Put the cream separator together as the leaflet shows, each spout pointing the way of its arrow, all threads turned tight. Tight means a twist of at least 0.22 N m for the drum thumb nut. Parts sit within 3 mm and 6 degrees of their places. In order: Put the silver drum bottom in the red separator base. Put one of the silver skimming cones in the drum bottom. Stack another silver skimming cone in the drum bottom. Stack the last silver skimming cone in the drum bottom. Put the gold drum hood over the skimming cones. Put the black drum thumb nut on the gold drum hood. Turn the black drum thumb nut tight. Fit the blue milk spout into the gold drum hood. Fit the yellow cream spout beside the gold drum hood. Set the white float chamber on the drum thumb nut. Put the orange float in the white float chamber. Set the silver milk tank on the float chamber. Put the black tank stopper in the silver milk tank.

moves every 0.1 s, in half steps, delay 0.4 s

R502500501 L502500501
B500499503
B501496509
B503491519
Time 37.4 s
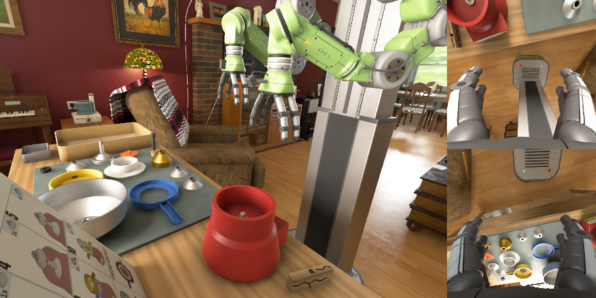C520 R511525464500600500540500408126t518426647i518574647m482574647r482426647e572491502 L536536399500600500460500592126t518574647i518426647m482426647r482574647e608496410

B505486529
R498500503 L498498503 B506481538
B507478546
B508475555
B510471562
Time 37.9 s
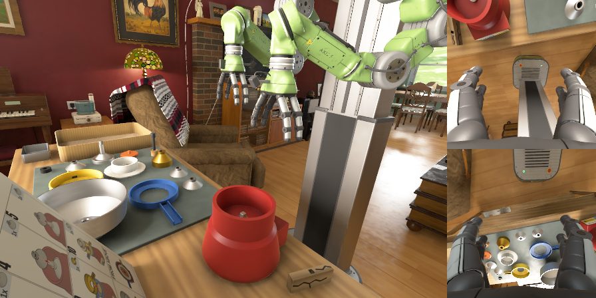C520 R509525461499600500545500411126t518426647i518574647m482574647r482426647e567491502 L537536397500600500456499590126t518574647i518426647m482426647r482574647e609496413

B511468567
B512466572
B512465577
B513464580
B514462581
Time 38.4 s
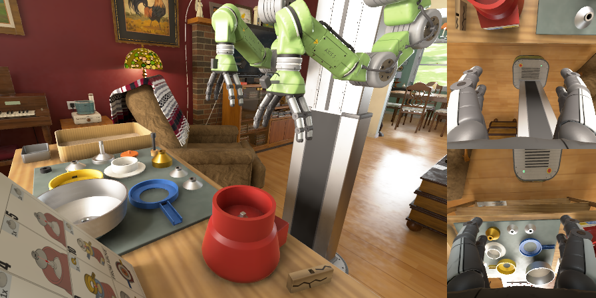C520 R501525451500600500562500422126t518426647i518574647m482574647r482426647e549491504 L542536395500600500438500578126t518574647i518426647m482426647r482574647e608496425

B514462581
B514463581
B513464580
B512465576
B511467571
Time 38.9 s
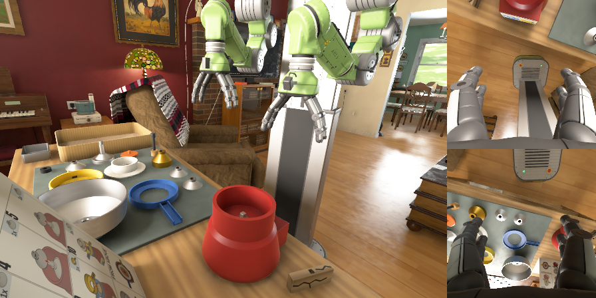C520 R493525434500600500583500444126t518426647i518574647m482574647r482426647e524491499 L549536393500600500418500557126t518574647i518426647m482426647r482574647e604496441

B511469566
B510471560
B508475553
B507479545
B506483537
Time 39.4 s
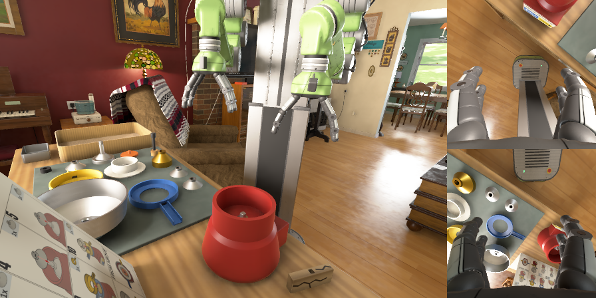C520 R491525416500600500596500471126t518426647i518574647m482574647r482426647e504491488 L557536393500600500404500529126t518574647i518426647m482426647r482574647e596496454

B504487527
B502492518
B501496508
hold
hold
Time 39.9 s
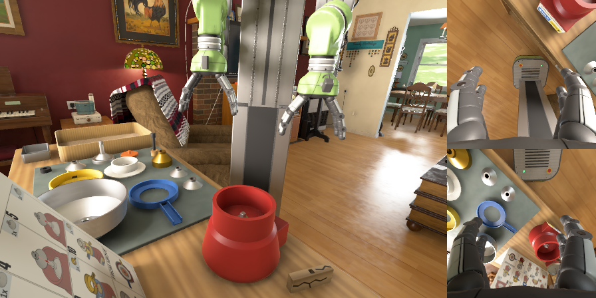C520 R492526407500600500599500484126t518426647i518574647m482574647r482426647e493491479 L560536393500600500401500516126t518574647i518426647m482426647r482574647e590496460

hold
hold
hold
R495512468500502500500t500504500i500496500m500496500r500504500
R487524436500506500500t500510500i500490500m500490500r500510500
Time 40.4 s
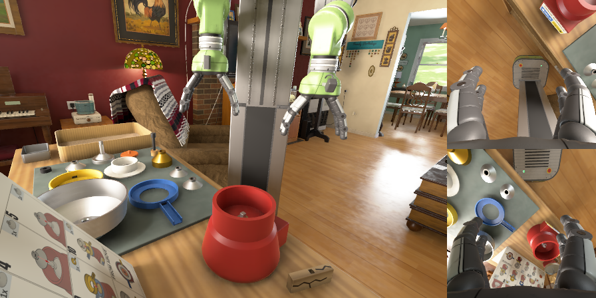C520 R492525406500600500599500486126t518426647i518574647m482574647r482426647e492491478 L561536393500600500401500515126t518574647i518426647m482426647r482574647e589496461

R470530425500510500500t500512500i500489500m500489500r500511500
R450534434500514500500t500510500i500489500m500489500r500511500
R425534461497518501500t500507500i500489500m500489500r500511500e488518463
R404532490497520501500t500505500i500489500m500489500r500511500e485508490
R389528520497524501500t500505500i500489500m500489500r500511500e485508509
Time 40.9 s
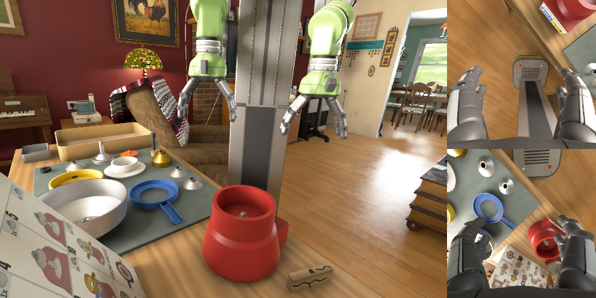C520 R489530396500600501598500482113t518436647i518564647m482564647r482436647e492494468 L561536393500600500401500515126t518574647i518426647m482426647r482574647e589496461

R382526542497526501500t500506500i500489500m500489500r500511500e486512517
R385522556499528502500t500507500i500489500m500489500r500511500
R387518562501530503500t500508500i500489500m500489500r500511500
R390518569501530503500t500509500i500489500m500489500r500511500
R394518574501530503500t500509500i500488500m500488500r500512500
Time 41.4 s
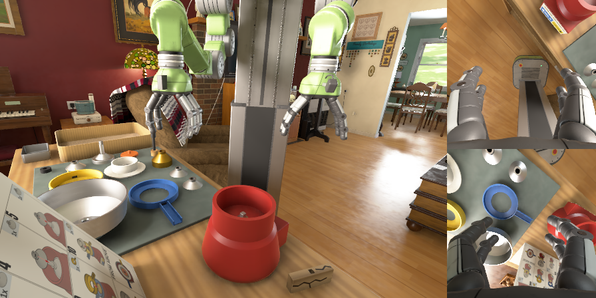C520 R464538394501600500593499463087t518446647i518548647m482548647r482452647e488497464 L561536393500600500401500515126t518574647i518426647m482426647r482574647e590496461

R395514577501530503500t500509500i500488500m500488500r500512500
R395514580501530503500t500509500i500487500m500487500r500513500
R399514582502530501500t500512499i500494499m500494499r500506499
R400516583502530501500t500512499i500494499m500494499r500506499
R402516584501530503500t500512500
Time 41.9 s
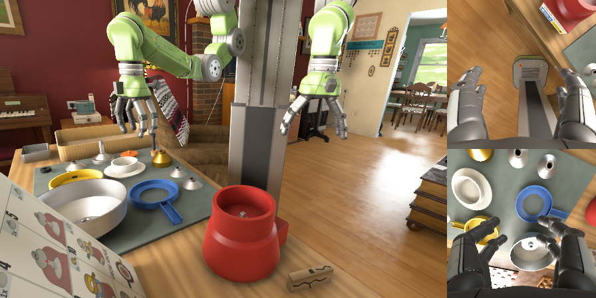C520 R432544414501600499578499437053t518461647i518530647m482530647r482470647e484500467 L561536393500600500401500515126t518574647i518426647m482426647r482574647e589496461

R403518587501528503500t500509498i500483495m500483495r500517495
R403520587502528501500t500501500i500499500m500499500r500501500e450498503
R404520588502526501500t500503500i500498500m500498500r500502500e443492506
R406522589501526503500t500501501i500507502m500507502r500493502
R410526587501524503500
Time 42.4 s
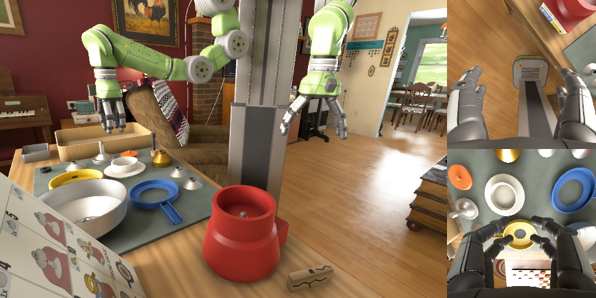C520 R405549436501600499558499419023t518477646i518516644m482516644r482484644e475501467 L561536393500600500401500515126t518574647i518426647m482426647r482574647e589496461

R415530583501520503500
R424534577501516503500
R441534561
R459532545
R480528523
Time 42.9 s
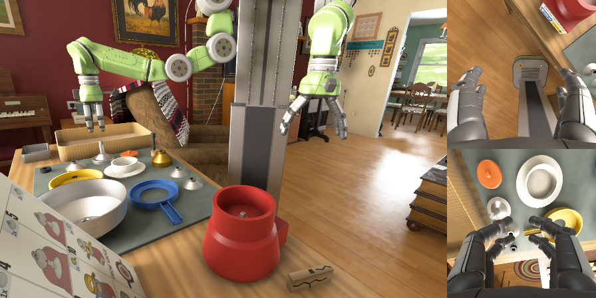C520 R382555456501600499541499409027t518478646i518521646m482521646r482479646e457500470 L561536393500600500401500515126t518574647i518426647m482426647r482574647e589496461

R496522507
R503510502
hold
hold
hold
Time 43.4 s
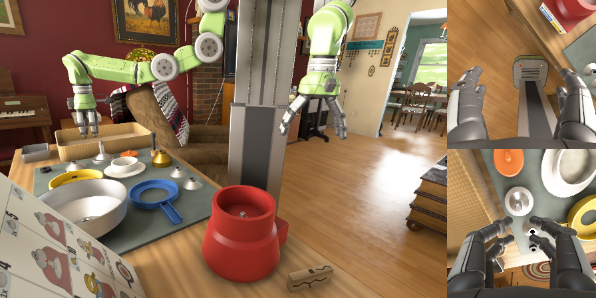C520 R373564465501600499538499407027t518478646i518522646m482522646r482478646e449500472 L561536393500600500401500515126t518574647i518426647m482426647r482574647e589496461

hold
hold
R503498502
hold
R503496502
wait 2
R511522509t500502500i500498500m500498500r500502500
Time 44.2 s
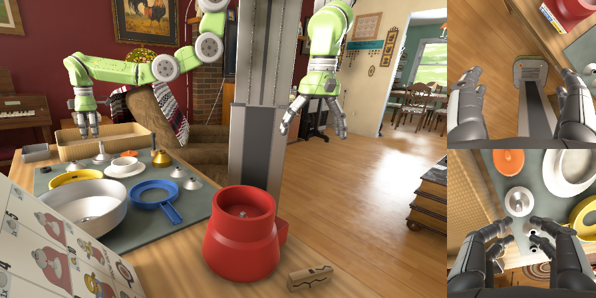C520 R373564465500600500538500407027t518478646i518522646m482522646r482478646e450501472 L561536393500600500401500515126t518574647i518426647m482426647r482574647e589496461

R516542515t500505500i500496500m500496500r500504500
R516548513
R506538506t500505500i500496500m500496500r500504500
R502524501t500504500i500496500m500496500r500504500
Rt500504500r500504500
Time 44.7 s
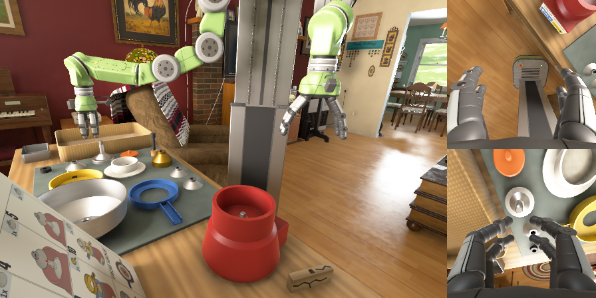C520 R374568466500600500538500407026t518479646i518521646m482521646r482479646e451503473 L561536393500600500401500515126t518574647i518426647m482426647r482574647e589496461

Rt500504500i500496500m500496500r500504500
Rt500499500i500496500m500496500r500504500
Rt500499500i500501500r500504500
Rm500496501r500504501
Rm500496501r500504501
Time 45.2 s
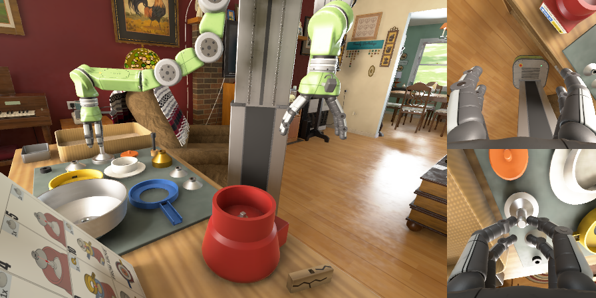C520 R375575467500600500538500407013t518486647i518516646m482515646r482486646e451504473 L561536393500600500401500515126t518574647i518426647m482426647r482574647e589496461

Rm500496500r500505500
Rm500494500r500506500
Rt500505498i500494498m500493497r500507497
Rt500514495i500482493m500482491r500517491
Rt500500501i500500501m500497499r500502499
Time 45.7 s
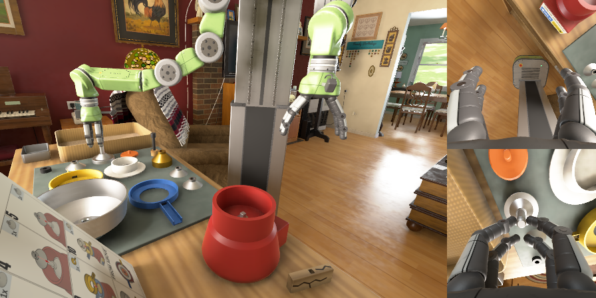C520 R375575467500600500538500407015t518485647i518516646m482510647r482491647e452504473 L561536393500600500401500515126t518574647i518426647m482426647r482574647e589496461

Rt500507497i500490496m500488494r500512494
Rt500515492i500478489m500477487r500523487
Rt500521488i500470483m500469480r500532480
Rt500520489
hold
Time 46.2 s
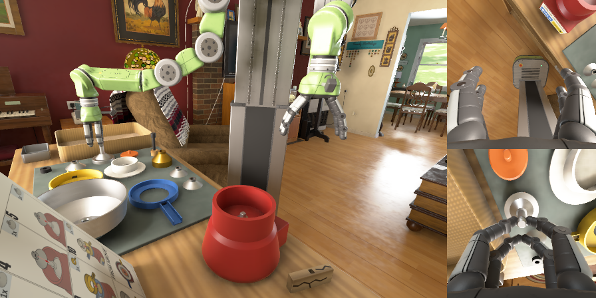C520 R375574467500600500538500407011t518488646i518514646m482506646r482495646e452504473 L561536393500600500401500515126t518574647i518426647m482426647r482574647e589496461

Rt500519490
hold
R502492501
R504462501
R507432497
R520426484
R537436469501498498500
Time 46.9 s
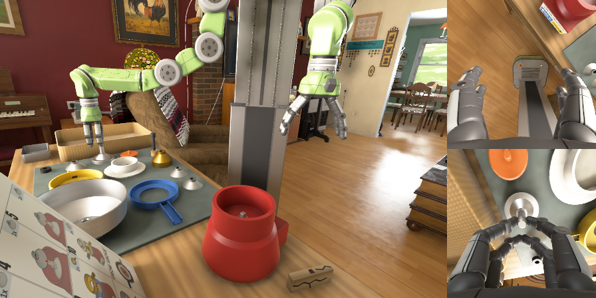C520 R375574467500600500538500407009t518489645i518514645m482506646r482496646e452504473 L561536393500600500401500515126t518574647i518426647m482426647r482574647e589496461

R561452447501486498500
R580466428500474500500
R594474418500468500500
R596474415501464498500
R596474415499462497500
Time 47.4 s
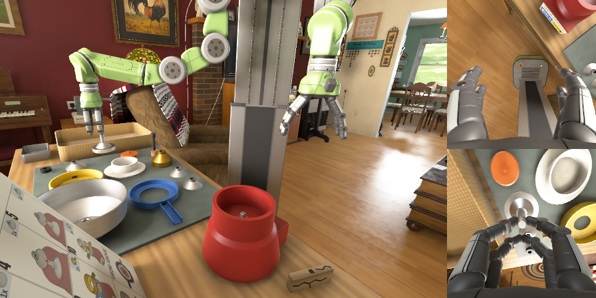C520 R382559460500600500541500409009t518489645i518514645m482506646r482496646e459502471 L561536393500600500401500515126t518574647i518426647m482426647r482574647e589496461

R596476415499460497500
R598476416498458499500
R598476416498456499500
R598476416499456497500
R597476418499454497500
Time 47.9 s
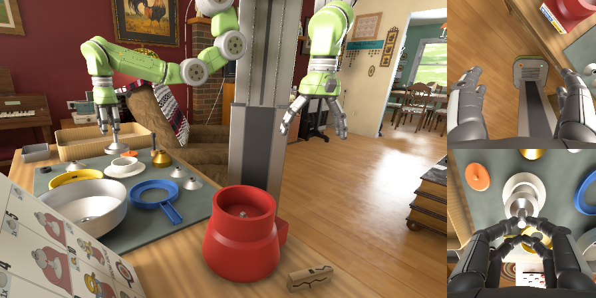C520 R408552438499600501569501427009t518489645i518514645m482506646r482496646e477503469 L561536393500600500401500515126t518574647i518426647m482426647r482574647e589496461

R597476418499454497500
R600476417499454497500
R601476418498452499500
R601476418498452499500
R601476418499452497500
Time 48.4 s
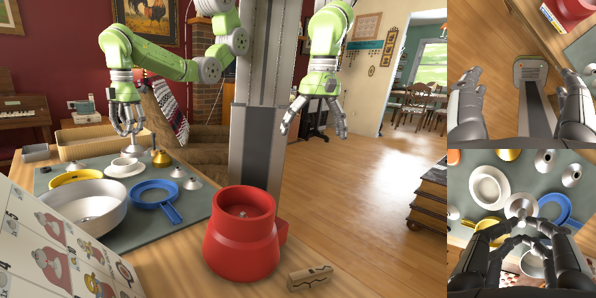C520 R433546415499600501592501461009t518489645i518514645m482506646r482496646e486501469 L561536393500600500401500515126t518574647i518426647m482426647r482574647e589496461

R599474419499452497500
R600474420498454499500
R600474420498454499500
R602474421498456499500e512476441
R602474421498456499500e517472434
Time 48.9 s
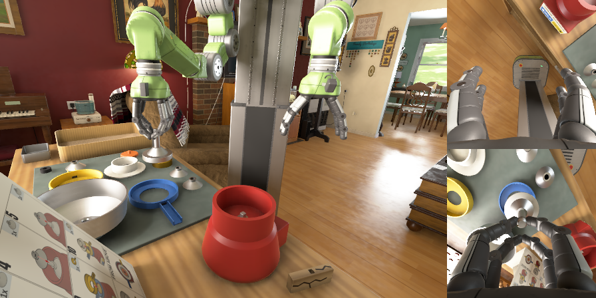C520 R460540393500600501600500504009t518489645i518514645m482506646r482496646e487497462 L561536393500600500401500515126t518574647i518426647m482426647r482574647e589496461

R602474421498458499500e521474428
R600474420499458497500e526474424
R600472420498460499500e531470420
R600474420498464499500e537466419
R596488422498472499500e538470424
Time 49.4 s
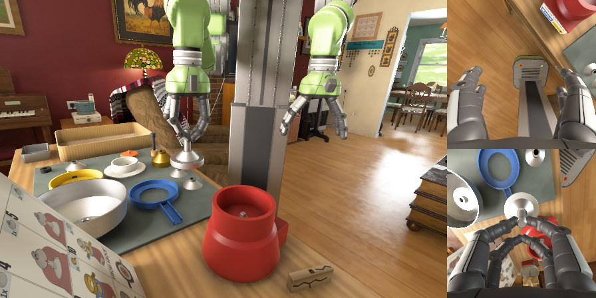C520 R487534372499600501590500543009t518489645i518514645m482506646r482496646e491491445 L561536393500600500401500515126t518574647i518426647m482426647r482574647e590496461

R588504428497480498500
R566524447497488498500
R541538467
R520538484
R505528496
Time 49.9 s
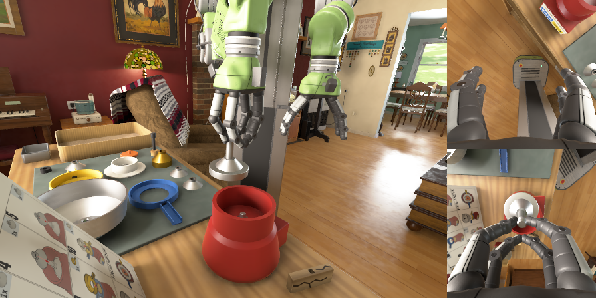C520 R514532349499600501574500568009t518489645i518514645m482506646r482496646e501484425 L561536393500600500401500515126t518574647i518426647m482426647r482574647e590496461

R499514502
hold
hold
hold
hold
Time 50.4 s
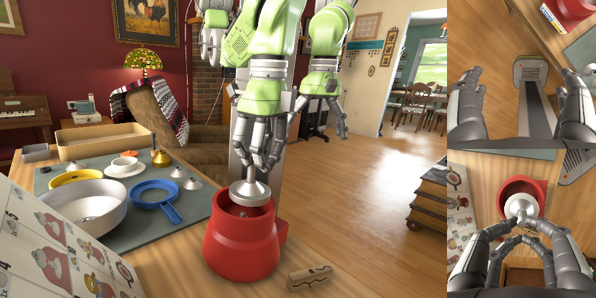C520 R518540346500600501573500568009t518489645i518514645m482506646r482496646e503486421 L561536393500600500401500515126t518574647i518426647m482426647r482574647e590496461

hold
R497496501
R496496502
hold
hold
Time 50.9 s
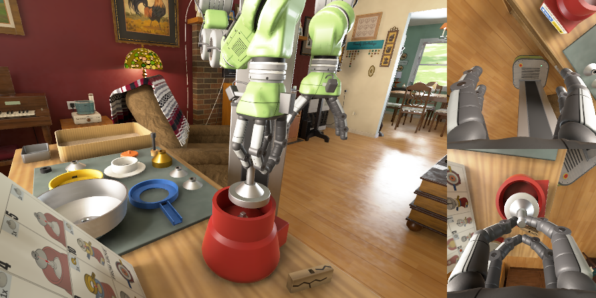C520 R518540346500600500573500568009t518489645i518514645m482506646r482496646e503487421 L561536393500600500401500515126t518574647i518426647m482426647r482574647e590496461

hold
hold
hold
hold
R494508506
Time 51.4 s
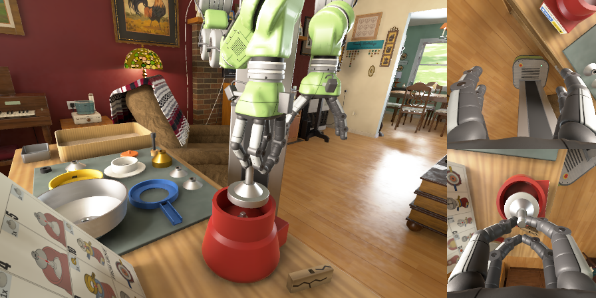C520 R518540346500600500573500568009t518489645i518514645m482506646r482496646e503487421 L561536393500600500401500515126t518574647i518426647m482426647r482574647e590496461

R489518510498500499500
R491528511
R496534507498500499500
R499536502
R501534503
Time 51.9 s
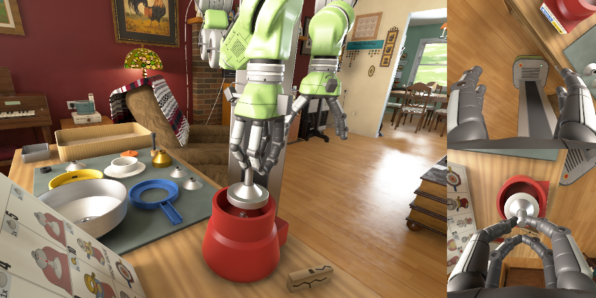C520 R516543346500600500573500568009t518489645i518514645m482506646r482496646e502488422 L561536393500600500401500515126t518574647i518426647m482426647r482574647e590496461

R501526503
R499518502500502500500
R497506501499516502500
R494502501500532500500
R496498499500538500500
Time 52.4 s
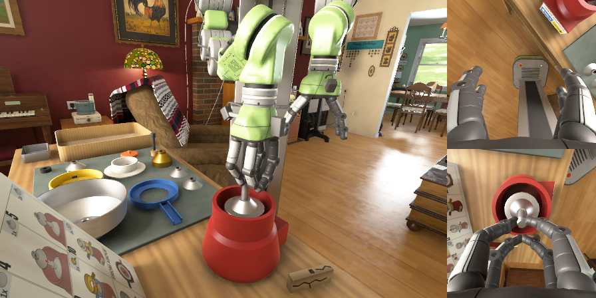C520 R516552347501600499573500568009t518489645i518514645m482506646r482496646e502493423 L561536393500600500401500515126t518574647i518426647m482426647r482574647e590496461

R494496498500540500500
R494498501500540500500
R494496501500536500500
R497496501500522500500
R499496502500510500500
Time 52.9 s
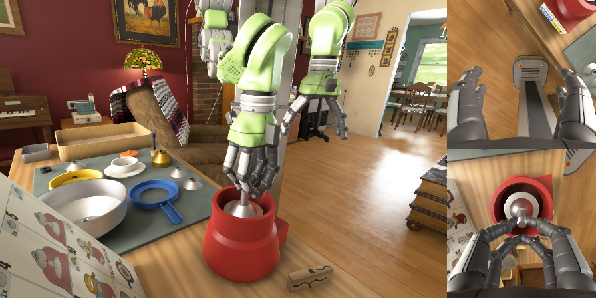C520 R515553346500600499590500543009t518489645i518513645m482506646r482496646e502494423 L561536393500600500401500515126t518574647i518426647m482426647r482574647e590496461

hold
hold
R502504501500490500500t500514494i500477489m500476487r500523487
R503508502500482500500t500505498i500492497m500491496r500508496
Rt500499500i500501500m500501500r500499500
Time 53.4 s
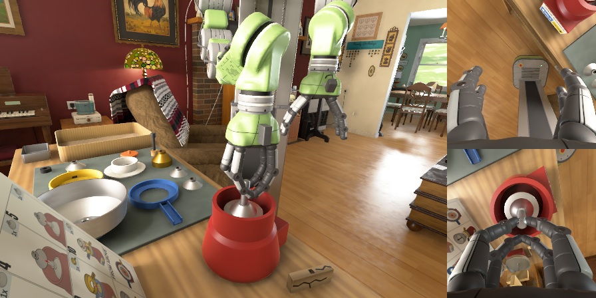C520 R514553346500600499595500530009t518489645i518513645m482506646r482496646e501494423 L561536393500600500401500515126t518574647i518426647m482426647r482574647e590496461

R501500503498496499500t500499500i500501500m500501500
Rt500498500i500501500m500502500r500499500
Rt500498500i500502500m500502500r500499500
Rt500494500i500506500m500506500r500493500
Rt500490500i500509500m500513500r500486500
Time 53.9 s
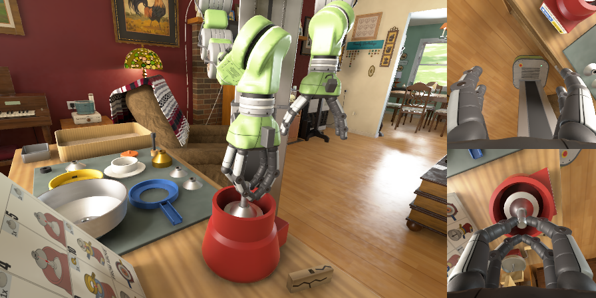C520 R515554346500600499593500538012t518487646i518515646m482508646r482494646e501494423 L561536393500600500401500515126t518574647i518426647m482426647r482574647e590496461

Rt500492500i500507500r500486500
Rt500497501i500503501
Ri500499501
hold
Rm500501500
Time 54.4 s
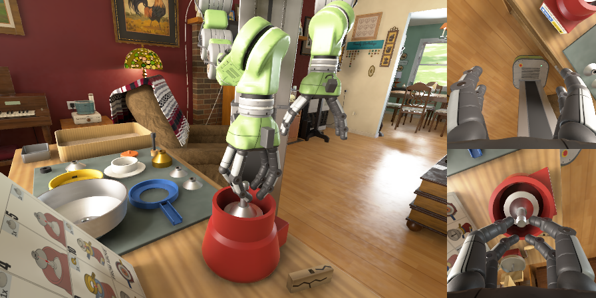C520 R515554346501600499593500538030t518477646i518523646m482518646r482483646e501495423 L561536393500600500401500515126t518574647i518426647m482426647r482574647e590496461

hold
R499496502
R498474503
R497446505
R479438517
R458446532500504500500t500499500i500501500m500502500r500498500
R432468549500516500500t500497500i500504500m500504500r500496500
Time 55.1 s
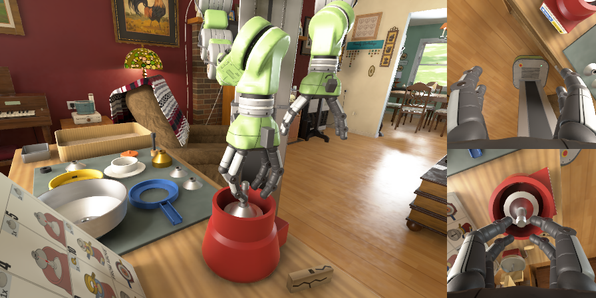C520 R515553346501600499593500538029t518478647i518522647m482522647r482478646e501494423 L561536393500600500401500515126t518574647i518426647m482426647r482574647e590496461

R409488562500528500500
R396506571500536500500m500502500
R392516573497540501500i500501500
R393520576497544501500
R393522576499546502500e474522569
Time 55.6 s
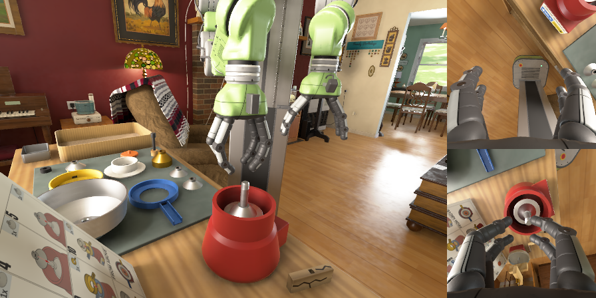C520 R501541355501600497596500527033t518475647i518525647m482525647r482475646e495495432 L561536393500600500401500515126t518574647i518426647m482426647r482574647e590496461

R394522574499548502500e480518563
R395522572496550502500e485518559
R395520572496552502500e488518554
R394520574498552503500e492518545
R396522575498552503500
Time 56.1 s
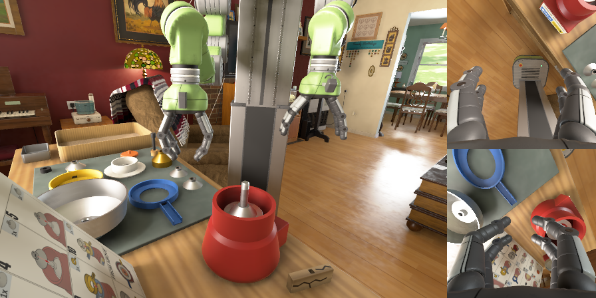C520 R473546374500600494599500487035t518475647i518526647m482525647r482474646e487502451 L561536393500600500401500515126t518574647i518426647m482426647r482574647e590496461

R396522575498554503500
R394520574498554503500
R394520574498554506500
R395520572498554506500
R396522575498556506500
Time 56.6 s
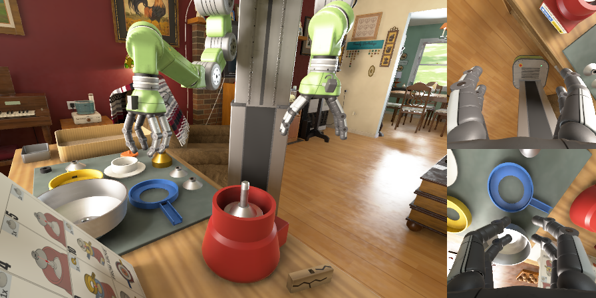C520 R444551393495600492582499443035t518475647i518526647m482525647r482474646e485507464 L561536393500600500401500515126t518574647i518426647m482426647r482574647e589496461

R394520574498554506500
R394520574498552506500
R395518572499550504500
R397520573501550506500
R397520573500548507500
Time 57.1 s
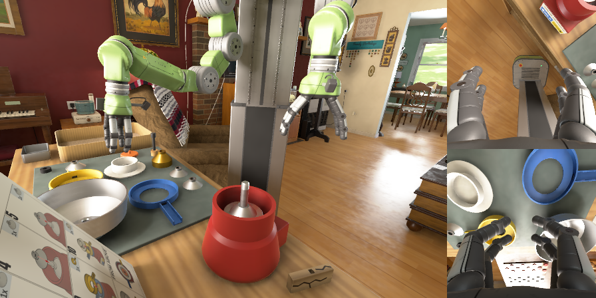C520 R419556411489599493549500413035t518475647i518526647m482525647r482474646e480510466 L561536393500600500401500515126t518574647i518426647m482426647r482574647e589496461

R394520574500546507500
R394518574501544506500
R395518572501542506500
R399520570501534506500
R406522567501524503500e427470505
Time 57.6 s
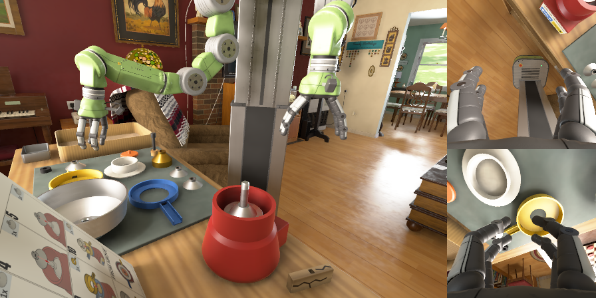C520 R391562430483599499506500400035t518475647i518526647m482525647r482474646e468511464 L561536393500600500401500515126t518574647i518426647m482426647r482574647e589496461

R427530553501514503500
R453540536
R478542519
R493532507
R502518501
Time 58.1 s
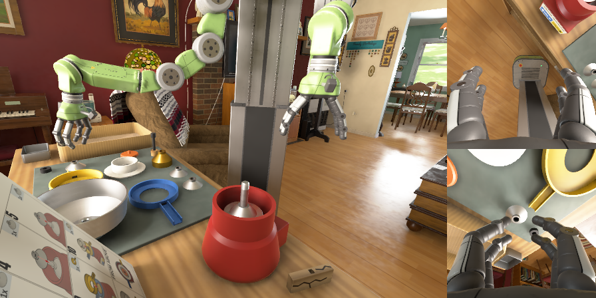C520 R363568448482598505475500403035t518475647i518526647m482525647r482474646e448505465 L560536393500600500401500515126t518574647i518426647m482426647r482574647e589496461

R502506501
hold
R502498501
hold
hold
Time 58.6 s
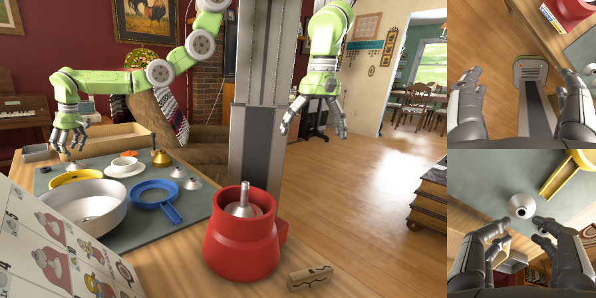C520 R359576451481598506474501403035t518475647i518526647m482525647r482474646e445505465 L561536393500600500401500515126t518574647i518426647m482426647r482574647e589496461

hold
R504498501
hold
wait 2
R496520502
R492544504t500503500i500497500m500497500r500503500
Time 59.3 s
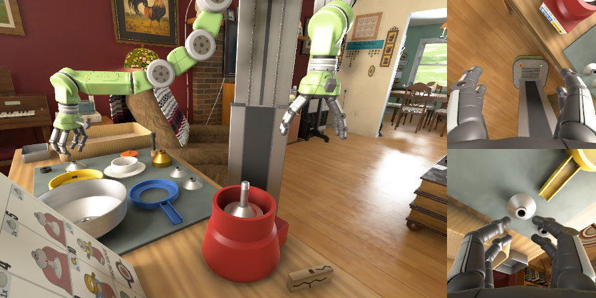C520 R359576451481598506474500403035t518475647i518526647m482525647r482474646e446505465 L561536393500600500401500515126t518574647i518426647m482426647r482574647e589496461

R493548503t500506500i500494500m500495500r500505500
R496538502m500495500
R501520503t500506500i500494500m500495500r500505500
Rt500506500i500494500m500495500r500505500
Rt500501500i500499500m500495500r500505500
Rm500495500r500505500
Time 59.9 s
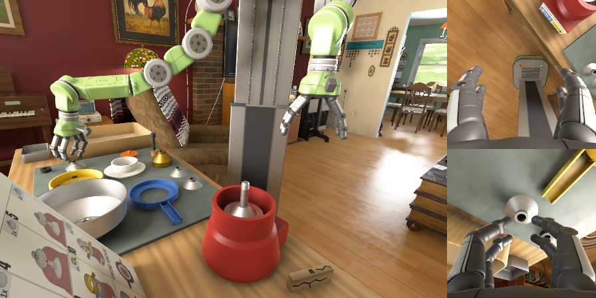C520 R357585451481598506474501403028t518479647i518522647m482522647r482477646e442505465 L561536393500600500401500515126t518574647i518426647m482426647r482574647e589496461

Rm500495500r500505500
Rm500495500r500505500
Rm500495500r500505500
Rm500495500r500505500
Rm500495500r500505500
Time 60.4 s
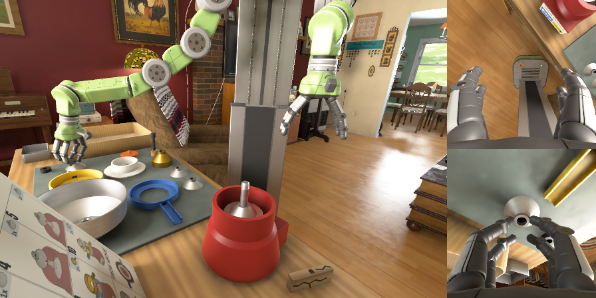C520 R357586451481598505474500403024t518481647i518521647m482515647r482485647e442505465 L561536393500600500401500515126t518574647i518426647m482426647r482574647e589496461

Rm500495500r500505500
Rm500495500r500505500
Rt500505498i500494498m500496498r500504498
Rt500510496i500486495m500489494r500511494
Rt500515494i500479492m500483490r500517490
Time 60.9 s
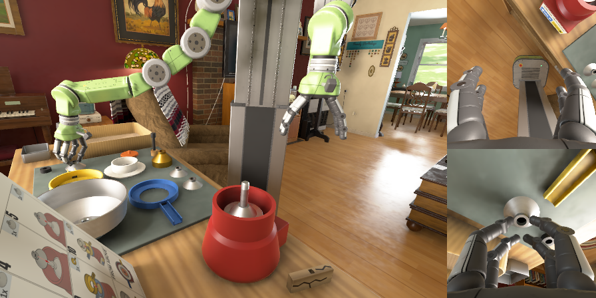C520 R357586451481598505474500403024t518481647i518521647m482508647r482491647e442505465 L561536393500600500401500515126t518574647i518426647m482426647r482574647e589496461

Rt500515494i500478491m500482490r500518490
Rr500517491
hold
Ri500479492
R502496501
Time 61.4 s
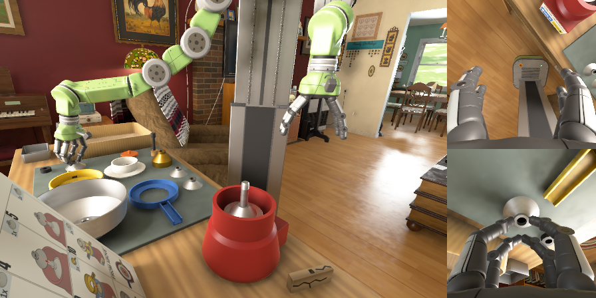C520 R357586451481598505474500403020t518483646i518519647m482505646r482494645e442505465 L561536393500600500401500515126t518574647i518426647m482426647r482574647e589496461

R502468501
R504440501
R515430491
R536440478500498500500
R563452458500488500500
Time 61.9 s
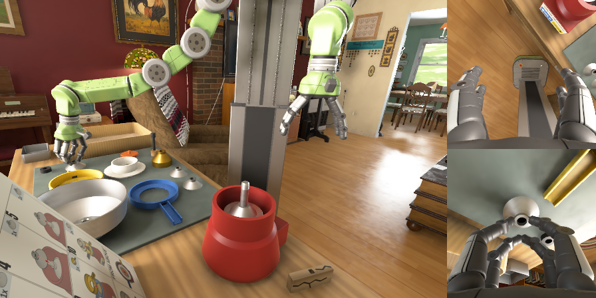C520 R357584451481598505474500403020t518483646i518519646m482505646r482494645e443505465 L560536393500600500401500515126t518574647i518426647m482426647r482574647e589496461

R585464443500476500500
R596470434500470500500
R600472432500466500500
R601472430499462497500
R601472430499460497500
